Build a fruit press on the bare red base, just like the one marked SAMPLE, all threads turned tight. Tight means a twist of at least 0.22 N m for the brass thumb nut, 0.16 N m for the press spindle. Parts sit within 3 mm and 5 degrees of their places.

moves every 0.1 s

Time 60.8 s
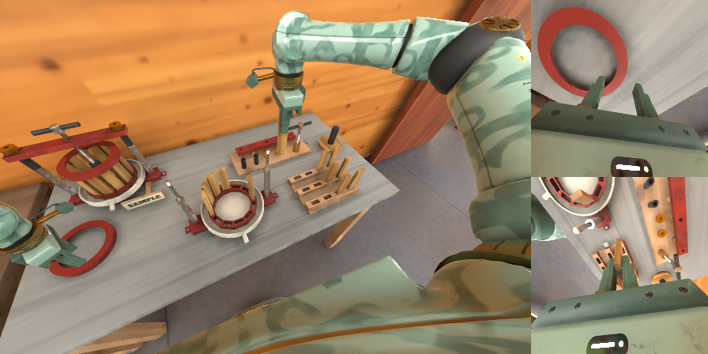C551 R511579360501600501477499597011e576523326 L369635284500600500582500442050e369552217

R449485484500512500500
R448490483500513501500
R448493481500513501500
R450498481500513501500
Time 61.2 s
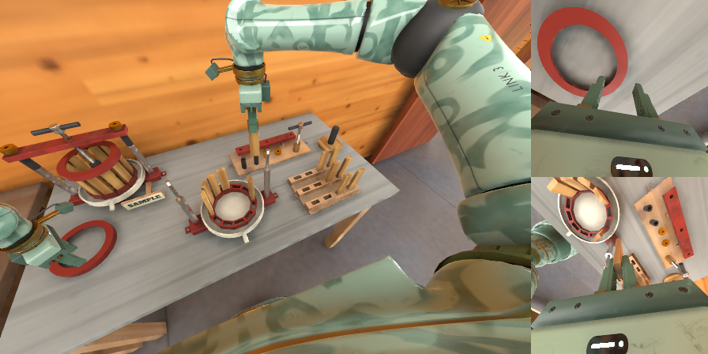C551 R490575352501600501496499600011e558518327 L369635284500600500582500442050e369552217

R458512484500511501500
R468528488500508501500
R483541494e483519502
R494547499
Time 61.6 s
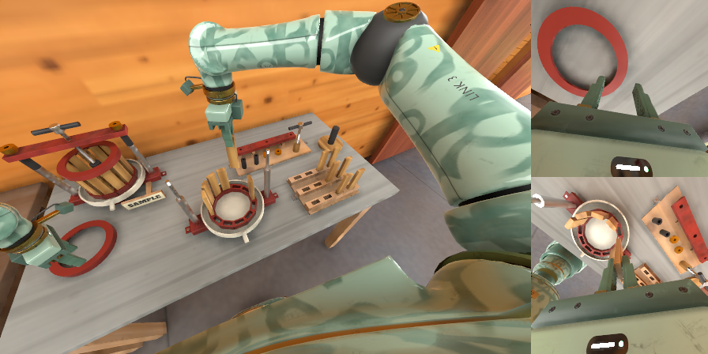C551 R476585346501600501508499600011e545522326 L369635284500600500582500442050e370552217

R498547501
R498543500
R497533500501500500500
R497523500
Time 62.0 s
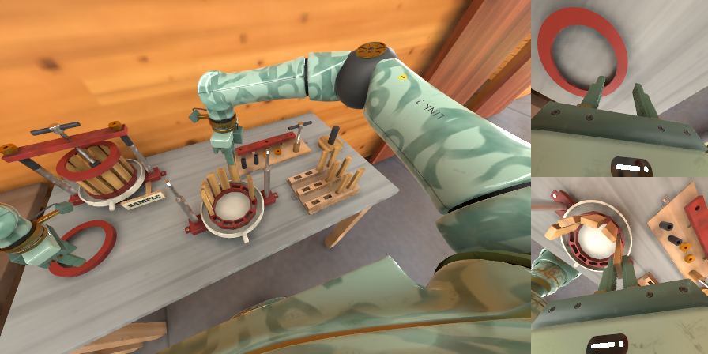C551 R474602347501600501508499600011e542532327 L369635284500600500582500442050e369552217

R498512500
hold
hold
hold
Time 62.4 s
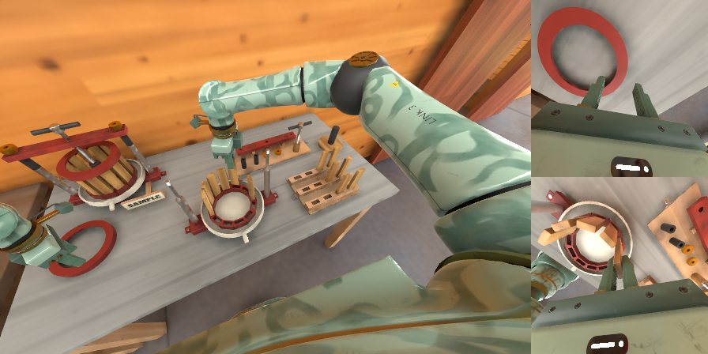C551 R473605347501600501508499600011e541534327 L369635284500600500582500442050e369552217

R500504500
R500509500
R501512500
R501512500
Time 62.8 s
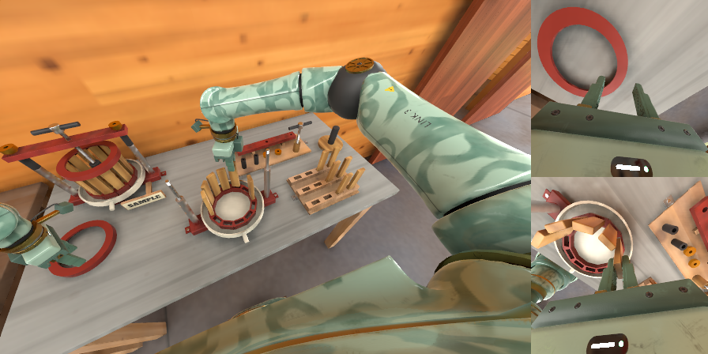C551 R473609347501600501508499600011e541536327 L369635284500600500582500442050e370552217

R501512499
R500512499
R500512500
R500511500
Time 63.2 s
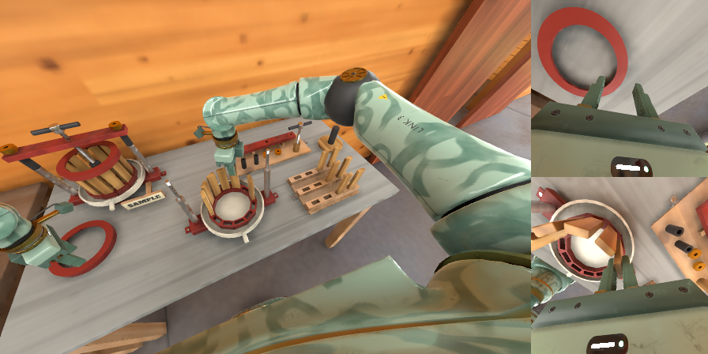C551 R473615347501600501508499600011e540540327 L369635284500600500582500442050e369552217

R501506500
hold
hold
R500500500500500500517
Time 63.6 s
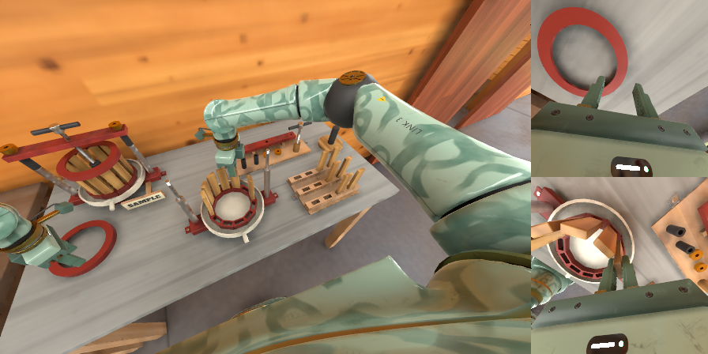C551 R473616347500600501508499600012e540541327 L369635284500600500582500442050e369552217

hold
hold
hold
R500494499
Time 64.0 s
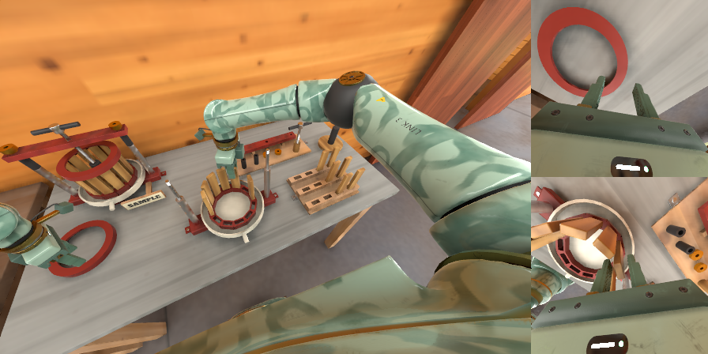C551 R473616347501600501508499600028e540541327 L369635284500600500582500442050e369552217

R500484499
R501471500
R502460500
R512461504499498500500e514473501
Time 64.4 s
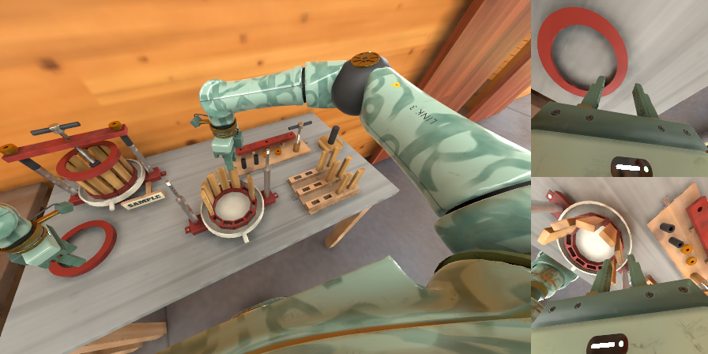C551 R474603347500600501507499600028e542534327 L369635284500600500582500442050e369552217

R528469509499496500500e527478503
R543482515500494500500
R551493517500492500500
R553498515499492499500
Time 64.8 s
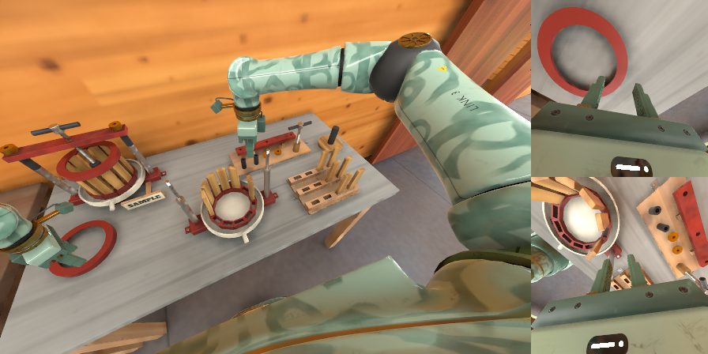C551 R492596354500600501498499600028e557529329 L369635284500600500582500442050e369552217

R554500510499492499500
R555500504500491499500
R556501497500492500500
R555500492500492500500
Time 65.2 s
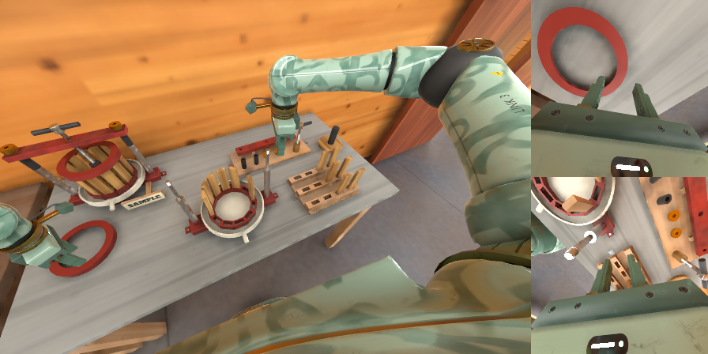C551 R515597355500600501486499599028e578530327 L369635284500600500582500442050e369552217

R555500490500492499500
R554500489500492499500
R555501489499492499500
R555501489499492500500
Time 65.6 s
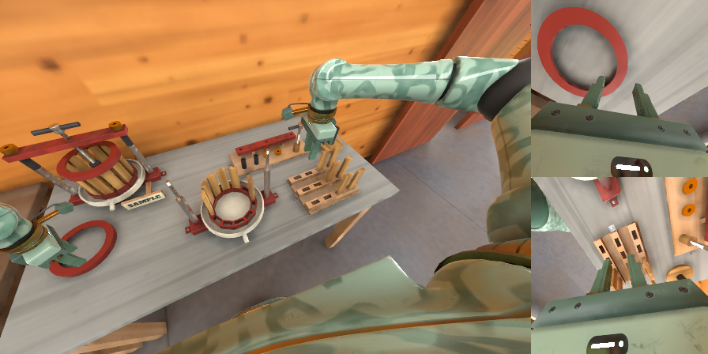C551 R538597351500600501474499597028e600532318 L369635284500600500582500442050e369552217

R555502490499492500500
R553507491500492499500
R552514492500492499500
R547520495499493499500
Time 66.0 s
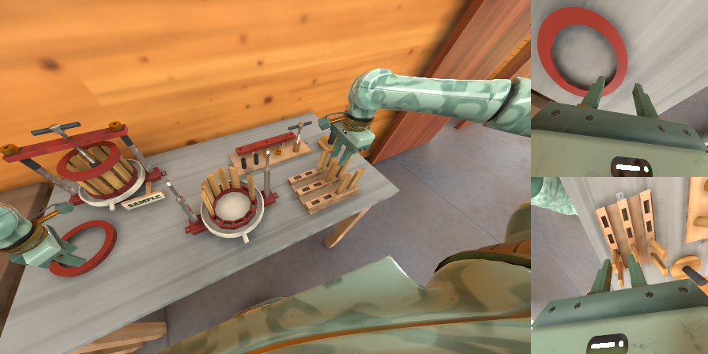C551 R560601348500600501463499593028e617536305 L369635284500600500582500442050e369552217

R540525497499494500500
R531524499500496500500
R522518499501497499500
R513510500
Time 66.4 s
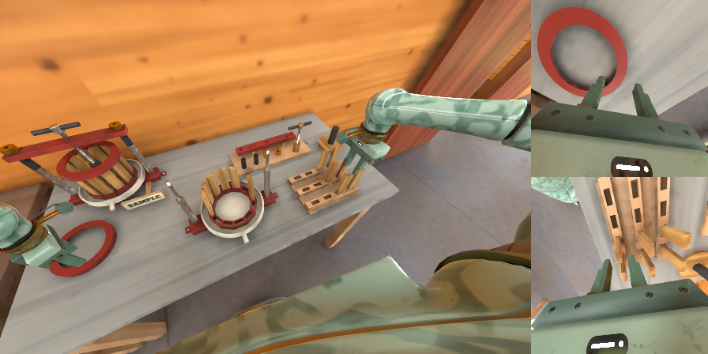C551 R572610348500600500457500590028e623539298 L369635284500600500582500442050e369552217

R505504500500499500500
hold
hold
hold
R500506499
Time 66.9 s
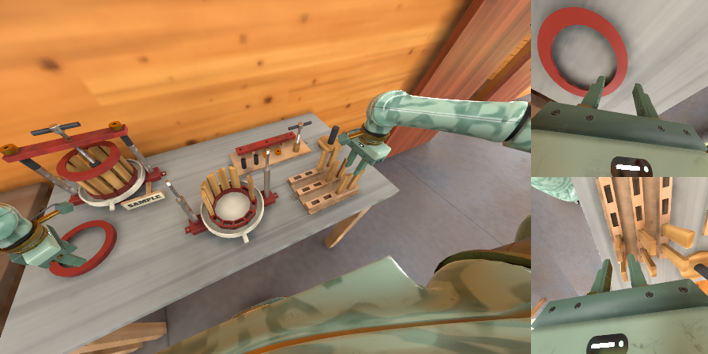C551 R572611348500600500457500590028e623539298 L369635284500600500582500442050e369552217

R500513499
R500517499
R500518500
R500516499e497501504
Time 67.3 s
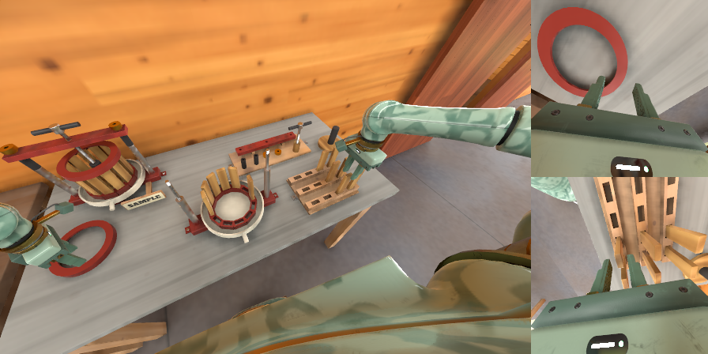C551 R572617348500600500457500590028e622541299 L369635284500600500582500442050e369552217

R500513499500501500500
hold
R500502499
hold
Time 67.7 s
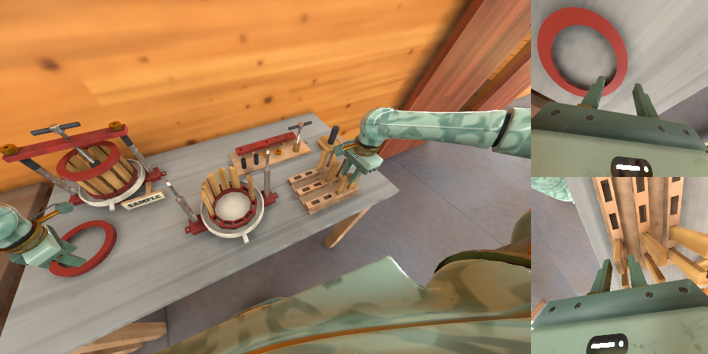C551 R572621348500600500457500591028e621541300 L369635284500600500582500442050e369552217

R500500500500500500472
hold
hold
hold
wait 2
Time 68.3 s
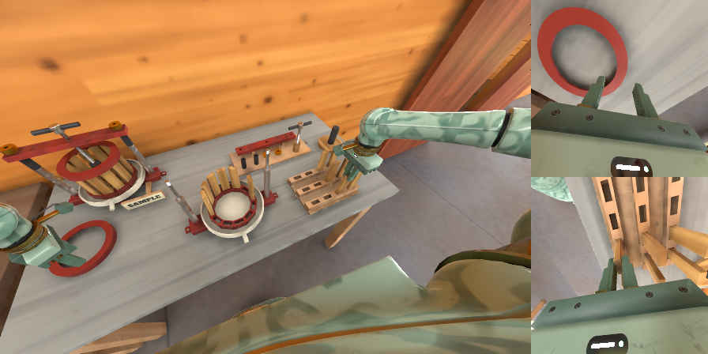C551 R572621348500600500457500591011e621541300 L369635284500600500582500442050e369552217

R500489500
R500478500
R500469499
R498464500
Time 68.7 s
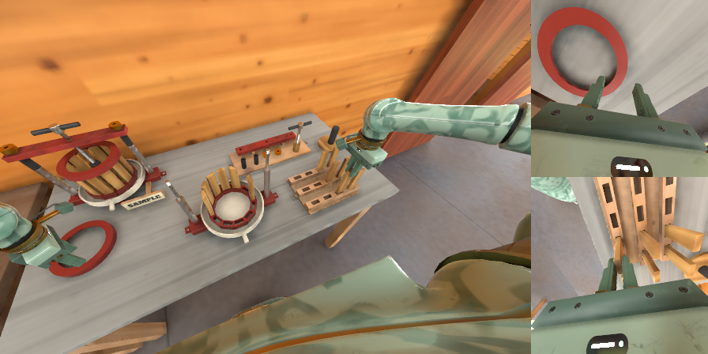C551 R572613348500600500457500590011e623539298 L369635284500600500582500442050e369552217

R489464501500503500500
R478467503500506500500
R465470505500509500500
R455473506500512500500e474485529
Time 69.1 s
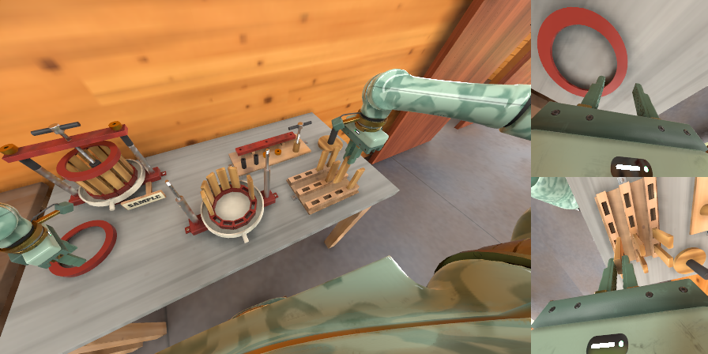C551 R564599349500600501465499594011e619536302 L369635284500600500582500442050e369552217

R452475506500513500500
R452475507500513500500
R451474507500513500500
R451474506500513500500
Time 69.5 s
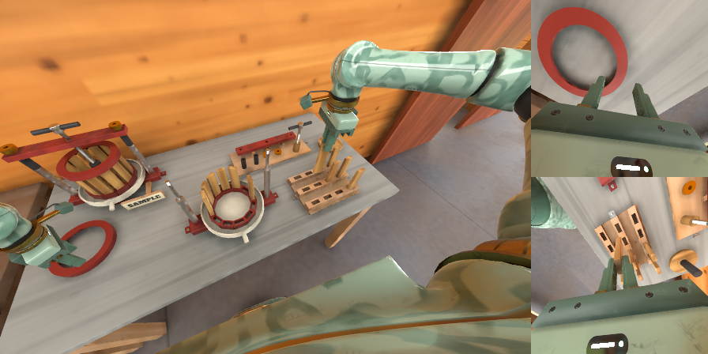C551 R544588351501600501484499599011e606528314 L369635284500600500582500442050e369552217

R451475506500513500500
R451475507500513501500
R451477507500514501500
R450480506500515501500
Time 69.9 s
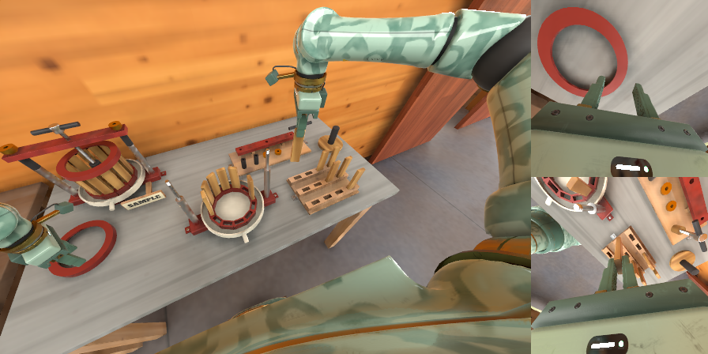C551 R523578354501600500504500600011e588520322 L369635284500600500582500442050e369552217

R448485506501517500500e452483510
R447491504501519500500e449483507
R447497496501521500500
R450501487501522501500
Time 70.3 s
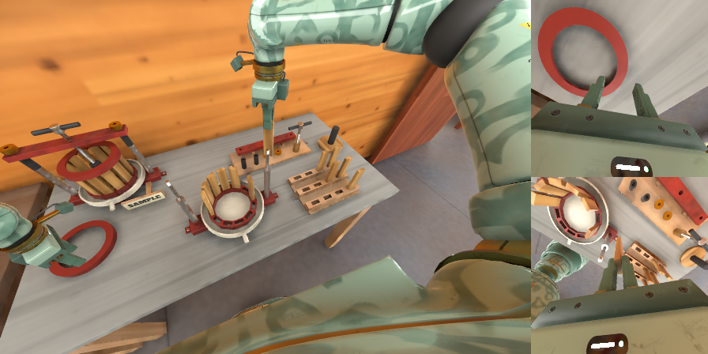C551 R500574354502600501531499595011e566514325 L369635284500600500582500442050e370552217

R457505480500520501500
R465506477500517501500
R475506480500512501500
R483504486500508501500
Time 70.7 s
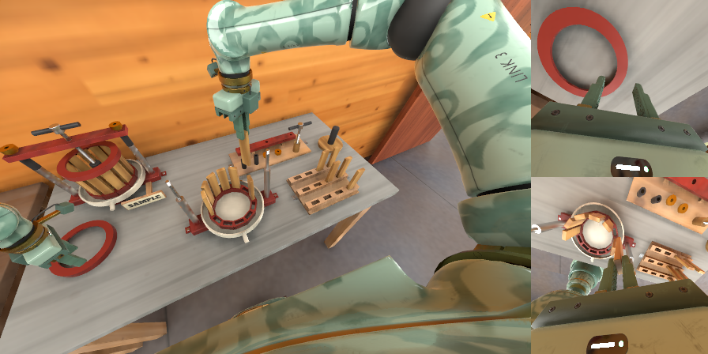C551 R485576346502600501554498584011e554512325 L369635284500600500582500442050e370552217

R492502493500505500500
R498500497
hold
hold
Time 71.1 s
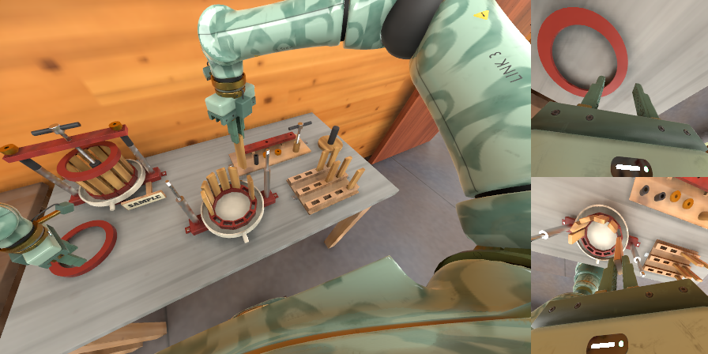C551 R483577344502600501557498582011e551511324 L369635284500600500582500442050e369552217

R500506499
R500514498500499501500
R500521498
R500526499
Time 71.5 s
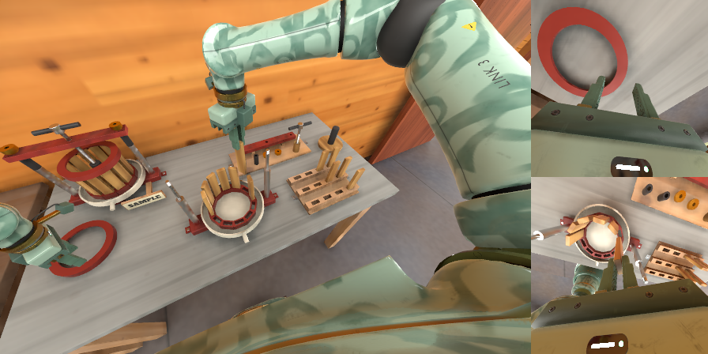C551 R483584344501600501557499582011e552514325 L369635284500600500582500442050e369552217

R500531500
R500535500
R501536499
R501534499
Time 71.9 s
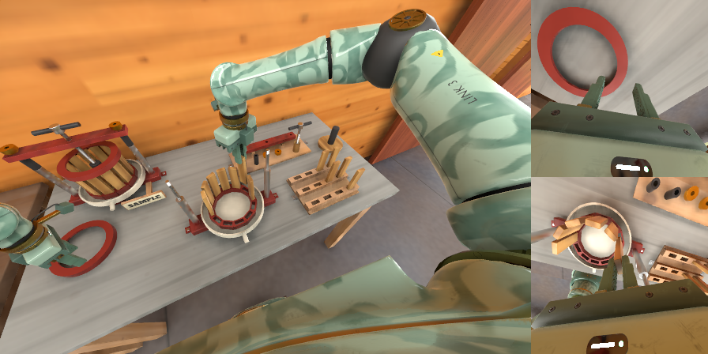C551 R483599344501600500557499582011e551522327 L369635284500600500582500442050e370552217

R501529499
R500522500e497510501
R500517500
R500513499
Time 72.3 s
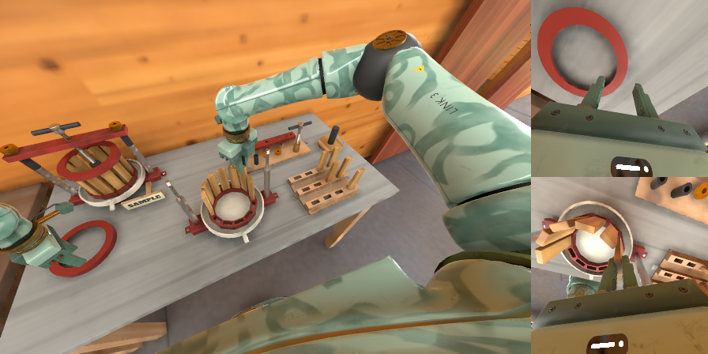C551 R483608344501600500557499582011e549528328 L369635284500600500582500442050e370552217

R500511499
R500511499
R500511499
R500509500
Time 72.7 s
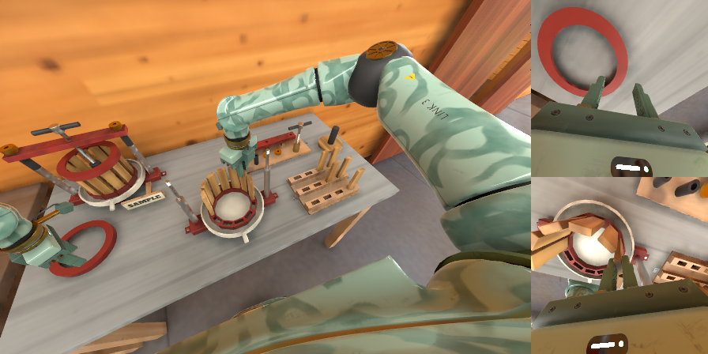C551 R482613344501600501557499582011e548531328 L369635284500600500582500442050e369552217

R500505500
hold
hold
R500500499500500500517
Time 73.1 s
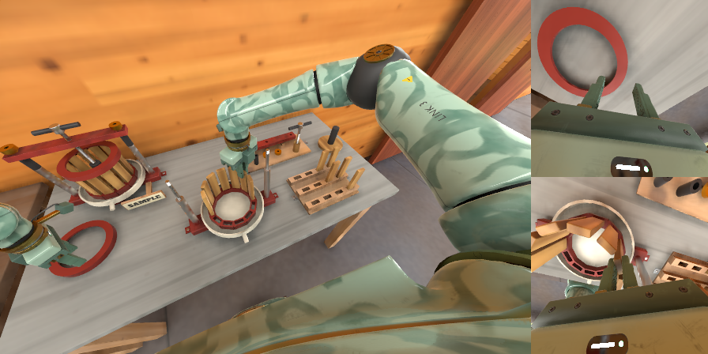C551 R482613344501600501557499582012e548532328 L369635284500600500582500442050e369552217

hold
hold
hold
R501494500
